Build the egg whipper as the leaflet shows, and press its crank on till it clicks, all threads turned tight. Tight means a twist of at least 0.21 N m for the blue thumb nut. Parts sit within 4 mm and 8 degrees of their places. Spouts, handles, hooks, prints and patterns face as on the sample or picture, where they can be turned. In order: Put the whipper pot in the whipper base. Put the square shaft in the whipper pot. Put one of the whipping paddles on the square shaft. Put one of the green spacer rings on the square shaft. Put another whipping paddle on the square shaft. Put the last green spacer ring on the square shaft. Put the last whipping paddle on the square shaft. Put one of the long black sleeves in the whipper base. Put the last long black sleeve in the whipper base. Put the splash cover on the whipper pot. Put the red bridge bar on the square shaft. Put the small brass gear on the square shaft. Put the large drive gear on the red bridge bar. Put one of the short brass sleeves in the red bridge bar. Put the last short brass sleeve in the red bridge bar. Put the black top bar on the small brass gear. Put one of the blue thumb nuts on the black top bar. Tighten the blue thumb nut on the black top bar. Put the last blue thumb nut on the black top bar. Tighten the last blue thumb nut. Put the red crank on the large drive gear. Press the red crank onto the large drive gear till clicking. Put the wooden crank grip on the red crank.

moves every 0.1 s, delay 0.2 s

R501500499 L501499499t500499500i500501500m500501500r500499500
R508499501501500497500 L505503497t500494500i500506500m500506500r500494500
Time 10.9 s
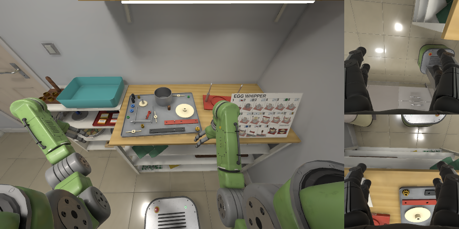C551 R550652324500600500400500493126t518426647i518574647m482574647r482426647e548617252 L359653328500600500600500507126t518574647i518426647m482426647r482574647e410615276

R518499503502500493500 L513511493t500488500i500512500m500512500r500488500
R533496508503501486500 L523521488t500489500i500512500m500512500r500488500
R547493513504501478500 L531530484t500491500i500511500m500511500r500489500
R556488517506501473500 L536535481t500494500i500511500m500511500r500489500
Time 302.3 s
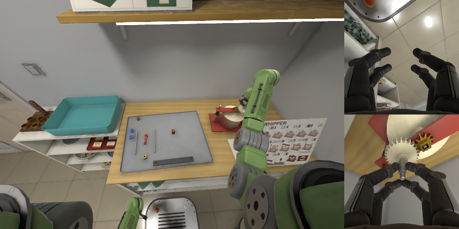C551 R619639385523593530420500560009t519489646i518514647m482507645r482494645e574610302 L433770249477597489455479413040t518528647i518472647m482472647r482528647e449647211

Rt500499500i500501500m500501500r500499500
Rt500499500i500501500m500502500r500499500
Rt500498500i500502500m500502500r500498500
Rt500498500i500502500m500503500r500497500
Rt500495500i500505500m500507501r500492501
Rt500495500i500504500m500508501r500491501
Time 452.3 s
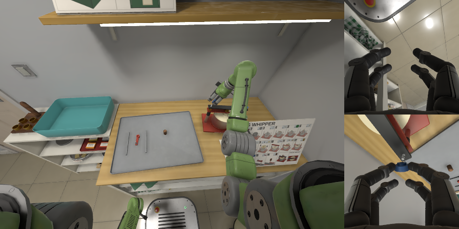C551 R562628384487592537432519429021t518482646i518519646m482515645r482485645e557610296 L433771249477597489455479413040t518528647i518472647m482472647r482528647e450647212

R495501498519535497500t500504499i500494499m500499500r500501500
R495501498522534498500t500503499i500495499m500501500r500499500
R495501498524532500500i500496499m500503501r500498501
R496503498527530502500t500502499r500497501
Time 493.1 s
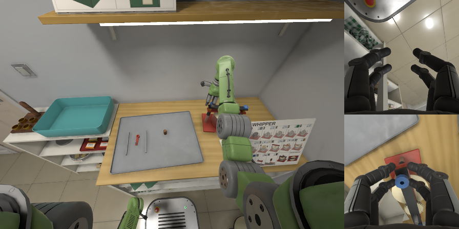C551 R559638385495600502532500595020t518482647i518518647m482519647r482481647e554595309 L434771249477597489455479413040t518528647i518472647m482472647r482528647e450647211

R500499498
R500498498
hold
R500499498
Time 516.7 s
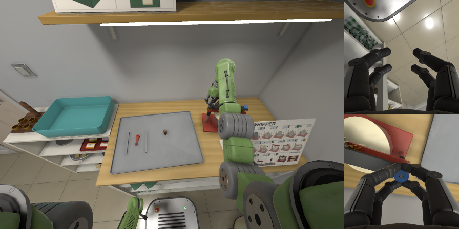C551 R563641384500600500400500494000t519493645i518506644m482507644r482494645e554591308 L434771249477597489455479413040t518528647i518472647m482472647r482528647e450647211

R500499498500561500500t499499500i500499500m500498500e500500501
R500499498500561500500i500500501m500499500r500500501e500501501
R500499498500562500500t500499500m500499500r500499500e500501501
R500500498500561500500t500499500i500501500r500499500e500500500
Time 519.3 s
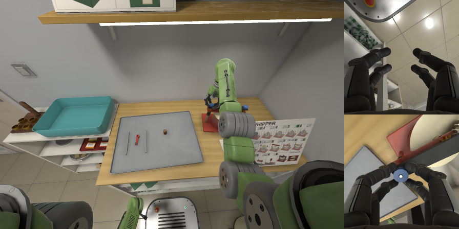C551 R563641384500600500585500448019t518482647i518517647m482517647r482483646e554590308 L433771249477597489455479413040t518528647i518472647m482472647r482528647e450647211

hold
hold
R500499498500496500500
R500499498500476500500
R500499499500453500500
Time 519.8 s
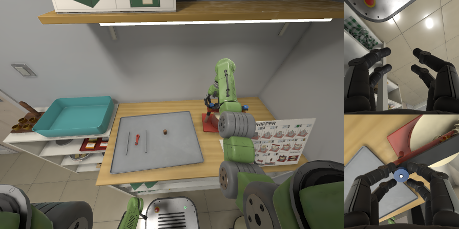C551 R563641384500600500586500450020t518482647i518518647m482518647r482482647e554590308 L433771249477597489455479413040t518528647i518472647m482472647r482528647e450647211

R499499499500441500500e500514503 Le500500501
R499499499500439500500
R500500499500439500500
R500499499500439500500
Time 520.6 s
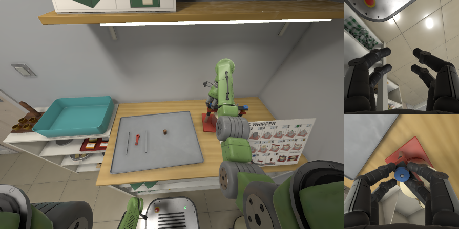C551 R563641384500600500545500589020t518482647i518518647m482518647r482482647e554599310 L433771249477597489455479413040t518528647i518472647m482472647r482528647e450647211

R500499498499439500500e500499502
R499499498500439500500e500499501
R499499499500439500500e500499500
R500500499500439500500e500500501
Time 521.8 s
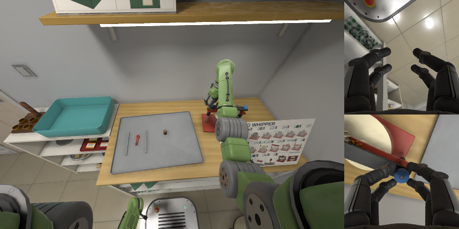C551 R563641384500600500418500443020t518482647i518518647m482518647r482482647e555600310 L433771249477597489455479413040t518528647i518472647m482472647r482528647e450647212

R500499499500438500500e500500501
R500499499500439500500e500500501
R500499498500439500500
R500499498500443500500t500503500i500497500m500497500r500504500
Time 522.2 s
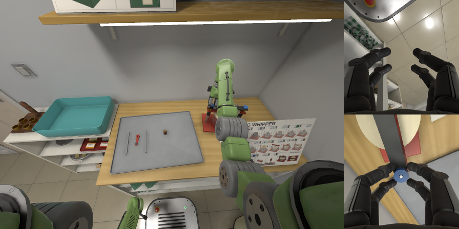C551 R563641384500600500492500400020t518482647i518518647m482518647r482482647e555600310 L433771249477597489455479413040t518528647i518472647m482472647r482528647e450647211

R500499499500463500500t500505500i500495500m500494500r500506500
R500499499501485500500t500505500
Rt500505500i500495500m500495500r500505500
Rt500503499i500495499m500495498r500506498
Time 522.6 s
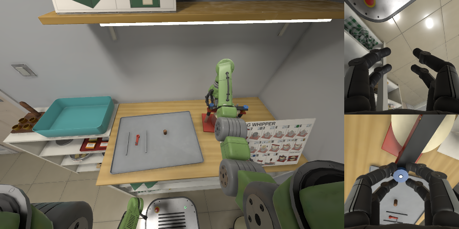C551 R563641384500600500545500411012t518486647i518514647m482513647r482486647e555602311 L433771249477597489455479413040t518528647i518472647m482472647r482528647e450647211

Rt500506497i500491496m500491496r500510496
Rt500506497
Rt500506498i500493497m500492497r500508497
R500498498500504500500
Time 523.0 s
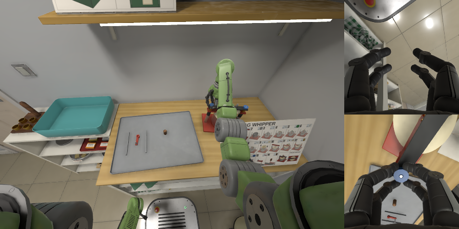C551 R563641384500600500545500411004t519489646i518509645m482509645r482491646e555602310 L434771249477597489455479413040t518528647i518472647m482472647r482528647e450647211

R500498498500525500500t500505498r500507497
R500499499500547500500m500494498r500507497
R500498499500559500500t500505498i500494498m500493497r500508497
R500498499500561500500t499505498i500493497m500492497r500509496
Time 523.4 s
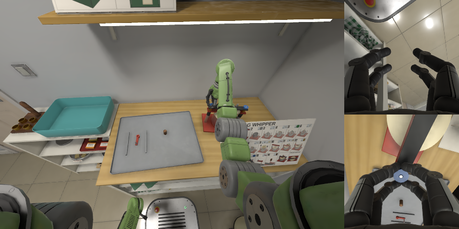C551 R562641384500600500513500401000t519491645i518507644m482507645r482493645e555601310 L433771249477597489455479413040t518528647i518472647m482472647r482528647e450647211

R500498499500561500500t499506498i500492497m500491496r500510496
R500498498500561499500i500493497m500492497r500508496
R500498498500561499500t500504499i500495498m500494498r500506497
R501498498500561500500t500502499i500497499m500497499r500504498
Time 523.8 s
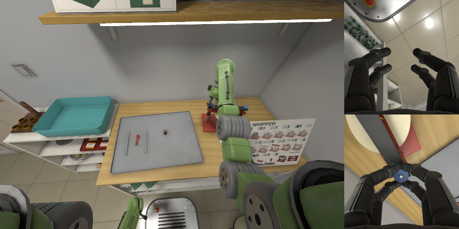C551 R562641384500600500432500426000t519492645i518506644m482506645r482493645e554595309 L434771249477597489455479413040t518528647i518472647m482472647r482528647e450647211

R501498498501562500500t500501500i500499500m500498499r500502499
R501498498501562500500i500499500m500499500r500501500e500495500
R500498498500561500500t499500500i500501500m500499500r500501500e500501501
R501499498500561500500m500501500r500499500e500501502
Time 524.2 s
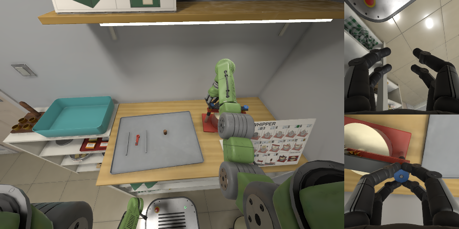C551 R563641384500600500400500506000t519492646i518507645m482507645r482493645e554591307 L434771249477597489455479413040t518528647i518472647m482472647r482528647e450647211

R500499498500561500500t500499500i500501500e500499501
R500499497500562500500e500500501
R500499498500562500500e500500501
R500499498500561500500m500499500e500499501
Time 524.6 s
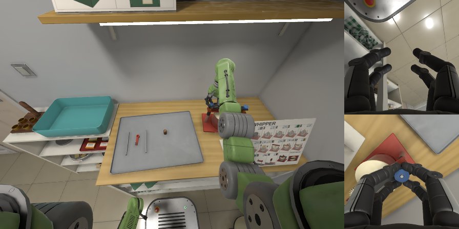C551 R563641384500600500441500580002t519491646i518509645m482510646r482492645e554591308 L433770249477597489455479413040t518528647i518472647m482472647r482528647e450647211

R500499498501561500500e500500501
R500499499501562500500t500501500i500498500m500497499r500501500e500501501
R500499499500562500500e500500501
R500499498500561500500i500499500e500500501
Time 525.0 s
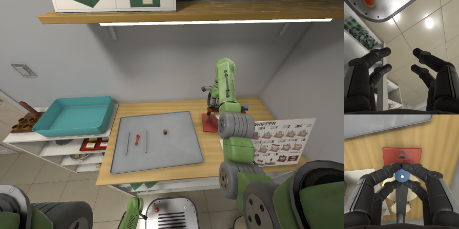C551 R563641384500600500524500597002t519491646i518509646m482510646r482492645e554591308 L434770249477597489455479413040t518528647i518472647m482472647r482528647e450647211

R500499498501561500500m500499500r500500499e500501500
R501499498501561500500t499500500r500499500e500500500
R501499498500562500500i500501500e500499501
R500499498500562500500e500500502
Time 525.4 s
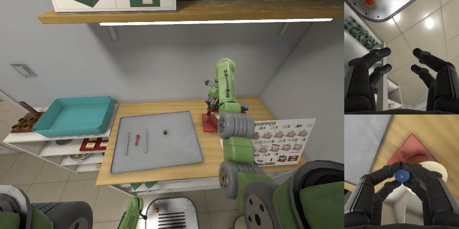C551 R563641384500600500590500544001t519491646i518508646m482509646r482492645e554591308 L434770249477597489455479413040t518528647i518472647m482472647r482528647e450647211

R500499498500562500500e500499500
R500499498500558500500
R500499498500537500500e500497500
Rt501500500
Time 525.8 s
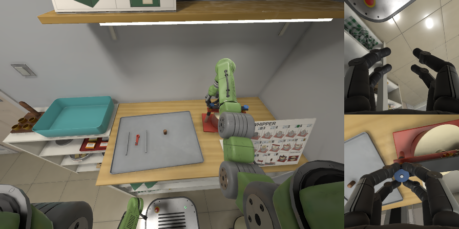C551 R563641384500600500592500460002t518490646i518508646m482509646r482491646e554590308 L433771249477597489455479413040t518528647i518472647m482472647r482528647e450647211

Rm500501500
R500499498500500499500
Rt499500500
R500499498500500500500
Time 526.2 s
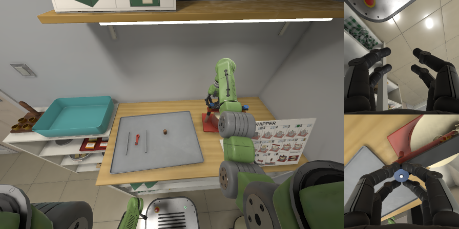C551 R563640384500600500586500448002t519490646i518508646m482509646r482491646e554590308 L433770249477597489455479413040t518528647i518472647m482472647r482528647e450647211

hold
Rt500498500i500503500m500502500r500498500
Rt500495501i500507501m500506501r500494501
Rt500493500i500509501m500508501r500492501
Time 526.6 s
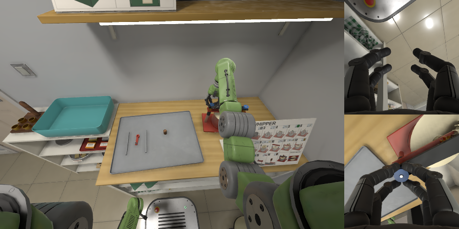C551 R563640384500600500586500448003t518489646i518509646m482510646r482490646e554590308 L433770249477597489455479413040t518528647i518472647m482472647r482528647e450647211

Rt500493500i500508501r500492501
Rm500504500
Rt500498500i500502500r500498500
hold
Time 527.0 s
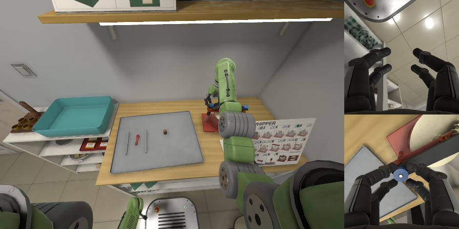C551 R563640384500600500586500448020t518482646i518518647m482517647r482482647e554590308 L433770249477597489455479413040t518528647i518472647m482472647r482528647e450647211

Rt500501500
hold
R500499499500496500500
R500499499500476500500
R500499499500454500500
R499499498500442500500e500513502 Le500500501
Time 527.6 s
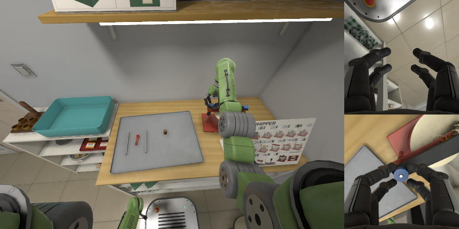C551 R563640384500600500588500453020t518482646i518518647m482518647r482482647e554590308 L433770249477597489455479413040t518528647i518472647m482472647r482528647e450647211

R499499498500440500500
R500500499500440500500
R500499499500440500500
R500499499500439500500e501512504 Le500500501
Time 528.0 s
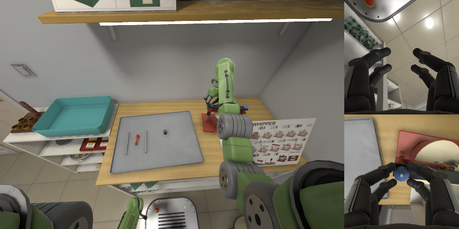C551 R562640384500600500595500532020t518482646i518518647m482518647r482482647e554595309 L433770249477597489455479413040t518528647i518472647m482472647r482528647e450647211

R500499499500439500500
R500499499499440500500e501504502
R500499499499440500500
R499499499500440500500e500500502
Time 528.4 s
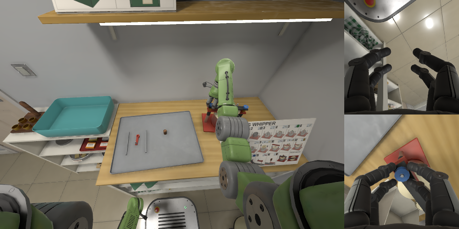C551 R563641384501600500537499593020t518482646i518518647m482518647r482482647e554599310 L433770249477597489455479413040t518528647i518472647m482472647r482528647e450647211

R500499498500440500500e500500501
R500499498500440500500e500498501
R500500499500439500500
R500499499500440500500e500499501 Le500500500
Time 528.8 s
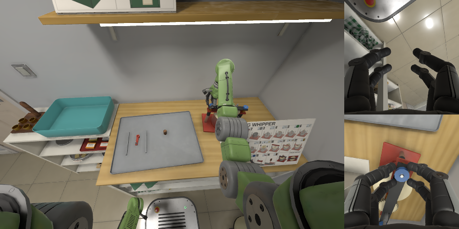C551 R563641384500600500454500589020t518482646i518518647m482518647r482482647e554600310 L433771249477597489455479413040t518528647i518472647m482472647r482528647e450647212

R500499499499440500500
R500499499500440500500e500498502
R499499499500439500500
R499499498500439500500e500499500 Le500499501
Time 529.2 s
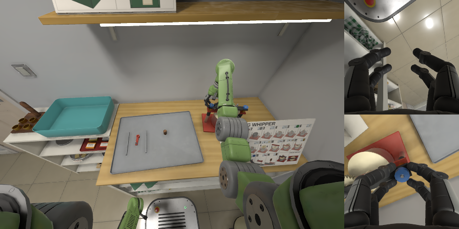C551 R563641384500600500402500522020t518482646i518518647m482518647r482482647e555600310 L433771249477597489455479413040t518528647i518472647m482472647r482528647e450647212

R499499498500440500500
R500499499500440500500e500498500 Le500500499
R500499499500443500500t500502500i500497500m500497500r500503500
R500499499500463500500t500505500i500495500m500495500r500505500
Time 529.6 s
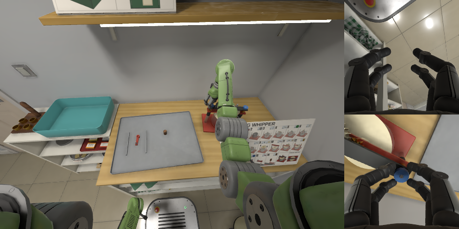C551 R562642384500600500420500440020t518482646i518518647m482518647r482482647e554601310 L433771249477597489455479413040t518528647i518472647m482472647r482528647e450647212

Ri500495500m500495500r500505500
Rt500505500i500495500m500495500r500505500
Rt500503499i500495498m500495498r500505498
Rt500506498i500490496m500490496r500510496
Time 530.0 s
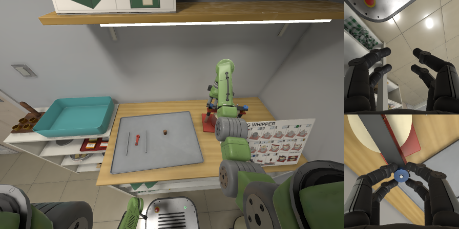C551 R563641384500600500453500412011t518487646i518514647m482514647r482486647e555601310 L433771249477597489455479413040t518528647i518472647m482472647r482528647e450647212

Rt500507497i500488495m500488495r500513495
Rt500505498i500493498m500492497r500509497
R500499498500504500500m500494498
R500499498500524500500
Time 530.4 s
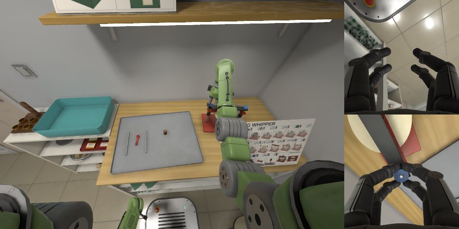C551 R563642384500600500453500412000t519492645i518507644m482508645r482492645e555601310 L434771249477597489455479413040t518528647i518472647m482472647r482528647e450647212

R500499498500545500500i500495498m500494498
R500499498500557500500t500504499i500495498m500493498r500508497
R501499498500561500500t500505498i500494497m500492497
R501499498500561500500r500509496
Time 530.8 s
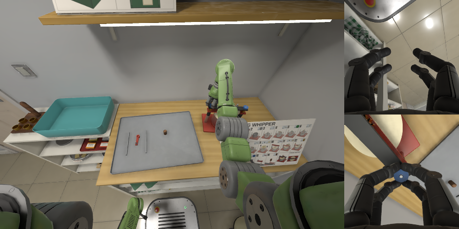C551 R562642384500600500421500439000t519492645i518506644m482507645r482492645e554598309 L434771249477597489455479413040t518528647i518472647m482472647r482528647e450647212

R501499498500561499500t500503499i500496499m500494498r500506498
R500499498500561499500t500502500i500498500m500496499r500504499
R500499498501561500500t500501500i500499500m500498499r500502499e500494499
R500499498501561500500t499500500i500499500m500499499r500501499e500500499
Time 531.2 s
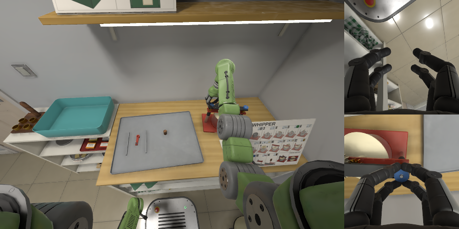C551 R563641384500600500402500522000t519492645i518507645m482508645r482493645e554592308 L434771249477597489455479413040t518528647i518472647m482472647r482528647e450647211

R500499498500560500500i500501500m500499500e500501500
R500499498500560500500t500499500m500499500r500499500e500500501
R500499498500561500500m500499500e500500500
R500499498500561500500i500501501e500500500
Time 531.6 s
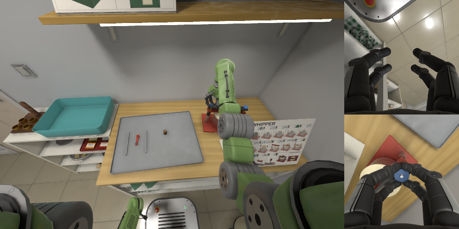C551 R562641384500600500453500588000t518492646i518508645m482509646r482492645e554592308 L433771249477597489455479413040t518528647i518472647m482472647r482528647e450647211

R500499498500560500500e500500500
R500499498500560500500t500499501m500499500e500501500
R500499498500561500500
R501500498500561500500i500501500m500499499e500498500
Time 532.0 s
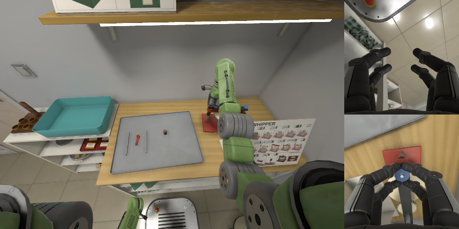C551 R563641384500600500537500593001t519491646i518508646m482510646r482492645e554592308 L434771249477597489455479413040t518528647i518472647m482472647r482528647e450647211

R501499498501561499500r500499501e500502500
R501499498501561499500t500501500i500501501m500498500r500500501e500502500
R500499498500560500500m500498500e500500501
R500499498500560500500i500502501
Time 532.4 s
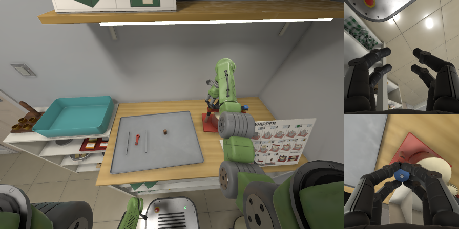C551 R563640384500600500595500532001t519490647i518507645m482510646r482492645e554591308 L434770249477597489455479413040t518528647i518472647m482472647r482528647e450647211

R500499498500557500500r500498501e500499500 Le500501501
R500499497501537500500i500504501
R500499497501516500500r500497501
Ri500505502
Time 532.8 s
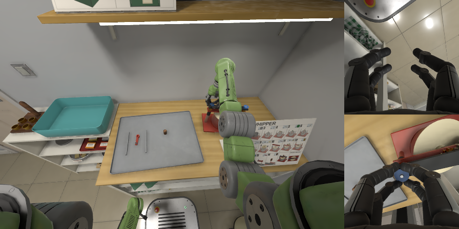C551 R562641384500600500589500454000t519490647i518504645m482511647r482494645e554590308 L433770249477597489455479413040t518528647i518472647m482472647r482528647e450647210

Rm500497499
Ri500504501m500498499
Rt500501500i500502501m500499500r500499501
Rt500499500i500501500m500501500r500499500
Ri500502500m500502500
Rt500498500i500503500m500503500r500497500
Rt500497500i500504500m500503500r500497500
Rt500494500i500510501m500506500r500492501
Rt500490500i500520502m500510500r500483502
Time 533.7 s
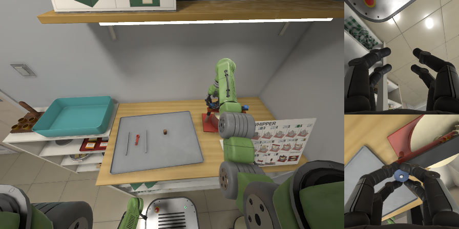C551 R563641383500600500586500449000t519488647i518504644m482513647r482494645e554590307 L433770249477597489455479413040t518528647i518472647m482472647r482528647e450647210

Rt500488499i500529502m500512500r500475502
Ri500532503r500474502
Ri500517501r500490500
Ri500501501r500501500
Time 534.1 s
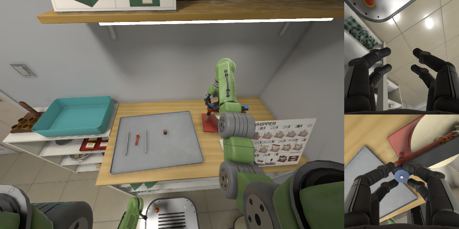C551 R563641383500600500586500448030t519476647i518522646m482523647r482477646e554590307 L433770249477597489455479413040t518528647i518472647m482472647r482528647e450647210

Ri500494500
hold
R500499500500496500500i500496500
R500499499500476500500
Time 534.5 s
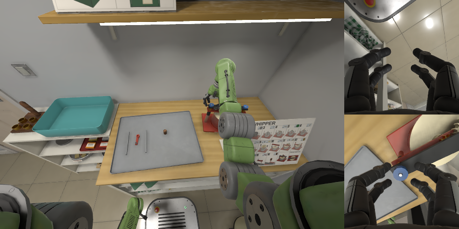C551 R563641384500600500585500448039t519474646i518529646m482526647r482473646e554590308 L433770249477597489455479413040t518528647i518472647m482472647r482528647e450647211

R500499498500454500500
R500500498500442500500e500513504 Le500500501
R500499499500440500500
R500499499500440500500
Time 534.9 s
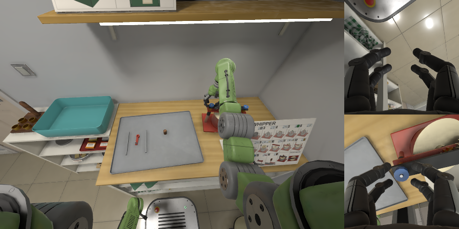C551 R563640384500600500599500489037t519474646i518526647m482526647r482474646e554593308 L433770249477597489455479413040t518528647i518472647m482472647r482528647e450647211

R499499499500440500500e500512504 Le500500501
R499499499500440500500
R500499499500440500500
R500499499500440500500e500501502
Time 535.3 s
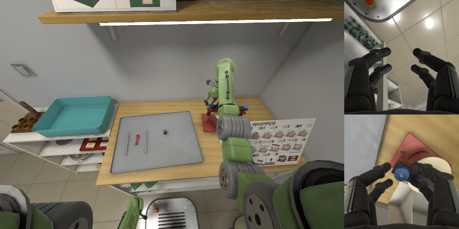C551 R562641384500600500573500569037t519474646i518526647m482526647r482474646e554599309 L433771249477597489455479413040t518528647i518472647m482472647r482528647e450647211

R500499499500440500500
R500499499500440500500e500500502
R500500498500440500500e500500502
R500499498500440500500e500498501
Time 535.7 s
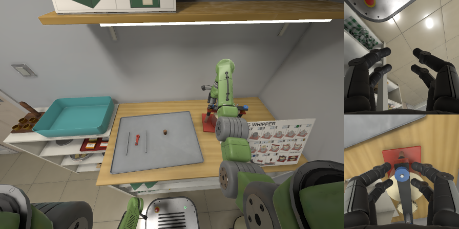C551 R563641384500600500495500600037t519474646i518526647m482526647r482474646e555600310 L433771249477597489455479413040t518528647i518472647m482472647r482528647e450647212

R500499499500440500500
R501499503500440499500e500499506
R501499507500440499500
R498499510500440500500
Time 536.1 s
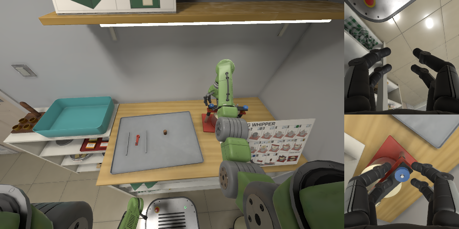C551 R563642384500600500421500561037t519474646i518526647m482526647r482474646e555601311 L433771249477597489455479413040t518528647i518472647m482472647r482528647e450647212

R495499509500444500500
R495499505500463500500
Rt500502500i500497500m500496499r500502500
Rt500508500i500492500m500491499r500508500
